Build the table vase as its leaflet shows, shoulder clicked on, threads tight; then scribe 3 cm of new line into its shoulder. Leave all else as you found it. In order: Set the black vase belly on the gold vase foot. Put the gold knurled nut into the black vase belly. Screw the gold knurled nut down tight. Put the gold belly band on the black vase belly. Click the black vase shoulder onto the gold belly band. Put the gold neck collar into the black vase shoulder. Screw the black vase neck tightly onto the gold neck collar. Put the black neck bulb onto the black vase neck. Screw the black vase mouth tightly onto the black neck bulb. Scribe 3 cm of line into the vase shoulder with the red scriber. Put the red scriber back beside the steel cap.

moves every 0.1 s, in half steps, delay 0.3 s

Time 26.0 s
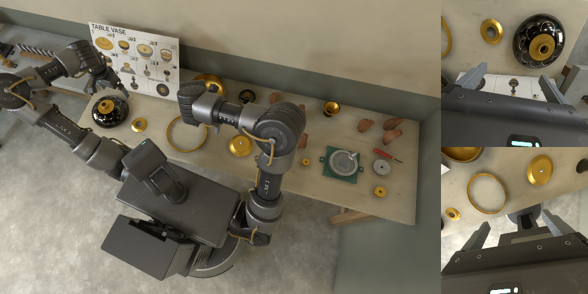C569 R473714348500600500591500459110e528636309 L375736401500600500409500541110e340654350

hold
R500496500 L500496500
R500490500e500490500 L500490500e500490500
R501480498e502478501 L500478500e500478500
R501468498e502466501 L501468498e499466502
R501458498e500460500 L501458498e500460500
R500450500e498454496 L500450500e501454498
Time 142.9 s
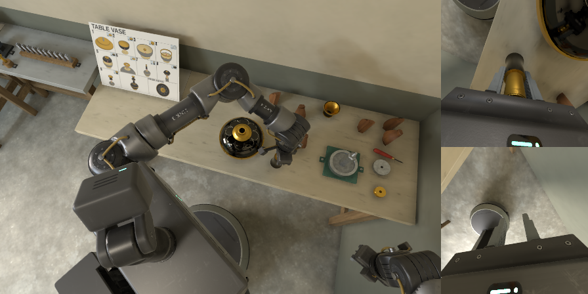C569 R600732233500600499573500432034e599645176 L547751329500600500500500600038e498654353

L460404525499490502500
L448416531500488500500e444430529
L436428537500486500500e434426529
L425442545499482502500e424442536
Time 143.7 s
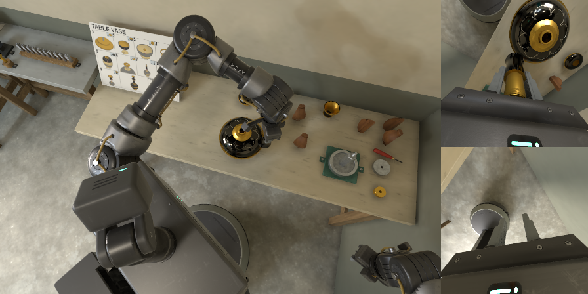C569 R600732233500600500573500432034e599645176 L527714341500600500484500599038e472624368

L456506527500490503500
L475508514500494503500
L491506506
hold
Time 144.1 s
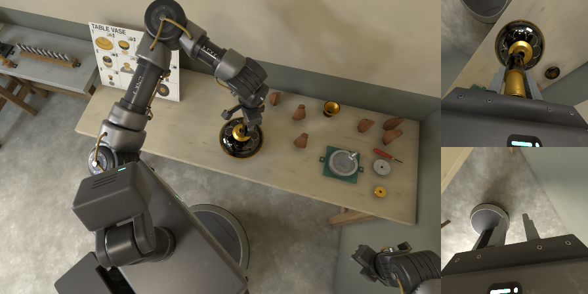C569 R600732233500600499573500432034e599645176 L513711349501600500473500596038e461623375

hold
L498500499
hold
hold
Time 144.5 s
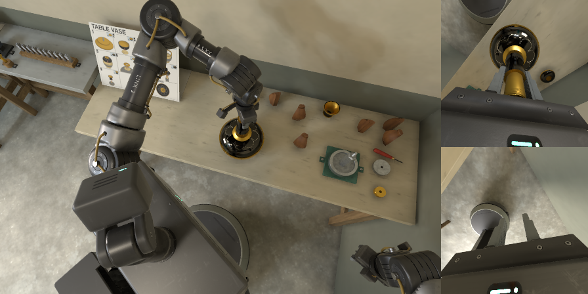C569 R600732233500600499573500432034e599645176 L510713351500600500471500596038e458624376

L500500500
L500504500
L497510500
L497516500500498497500
L497516500
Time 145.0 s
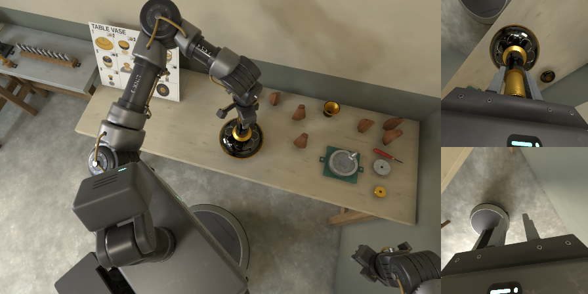C569 R600732233500600499573500432034e599645176 L510713351500600500471500596038e458624376

L500516500500500500500
L500512500
L500510500
L500506500
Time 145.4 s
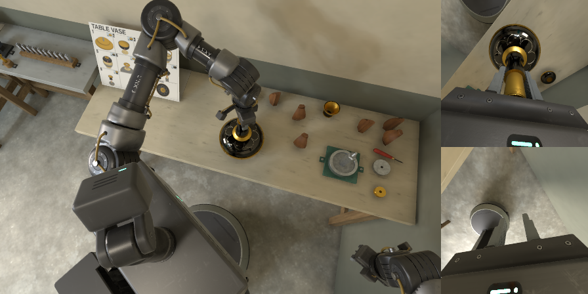C569 R600732233500600499573500432034e599645176 L510716351501600500470500595038e458626378

L498504499
hold
hold
L498500499500544500500e500494497
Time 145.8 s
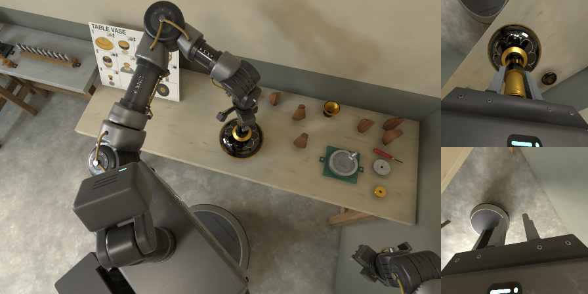C569 R600732233500600499573500432034e599645176 L510718351500600500470500596038e459628378

L498500499500588500500
L498500496500610500500e502490494
L497500498500610500500
L497500498500610500500e500486493
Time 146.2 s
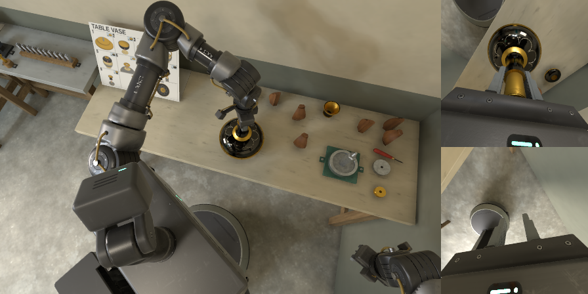C569 R600732233500600499573500432034e599645176 L510718351500600500500500600038e459627377

L497500498500612500500
L497500498500610500500
L497500498500612500500e503486492
L497500498500612500500
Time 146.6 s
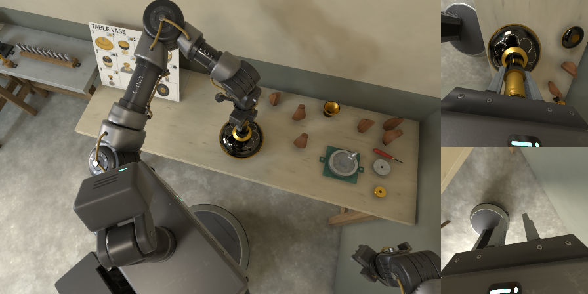C569 R600732233500600499573500432034e599645176 L510718351500600500563500578038e459625376

L497500498500612500500
L497500498500612500500e500488493
L497500498500612500500
L496500499500612500500
